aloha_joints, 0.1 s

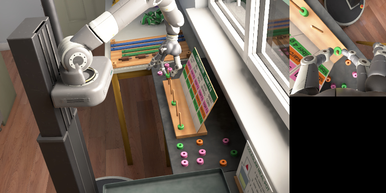R joints -26 59 37 90 -57 72 -88, 384 410 95, -16 -23 -96, -83 56 0, 23, tips 0 -25 176, 30 110 168, 0 22 178, -30 110 168. Torso joints 878. Camera 531 -1227 1083, -14 81 -56, 99 10 -11
[-0.460, 1.037, 0.645, 1.579, -0.996, 1.250, -1.536, 0.15, 0.000, -0.025, 0.176, 0.030, 0.110, 0.168, 0.000, 0.022, 0.178, -0.030, 0.110, 0.168, 0.878]

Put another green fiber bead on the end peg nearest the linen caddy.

[-0.473, 1.079, 0.627, 1.565, -1.005, 1.212, -1.515, 0.05, 0.000, -0.022, 0.175, 0.030, 0.110, 0.168, 0.000, 0.018, 0.177, -0.030, 0.110, 0.168, 0.878]
